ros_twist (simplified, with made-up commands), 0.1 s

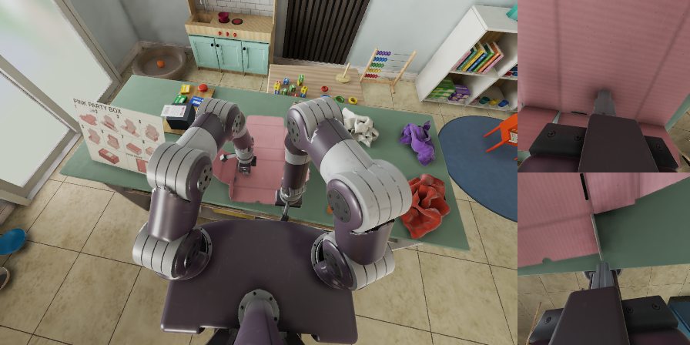R 273 -92 44, 1 0 -100, -4 -100 0, 0. L 447 83 15, 0 0 -100, -100 4 0, 0. Base. Head 3 62. Camera 2 4 843, 47 2 -88, 5 -100 0

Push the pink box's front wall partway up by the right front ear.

right_twist: {linear: {x: 0.041, y: 0.000, z: -0.031}, angular: {x: 0.00, y: 0.00, z: 0.00}}
right_gripper: {position: 0.000}
left_twist: {linear: {x: 0.003, y: 0.001, z: -0.002}, angular: {x: 0.00, y: 0.00, z: 0.00}}
left_gripper: {position: 0.000}
cmd_vel: {linear: {x: 0.000, y: 0.000}, angular: {z: 0.00}}
head: {pan: 0.00, tilt: 0.00}
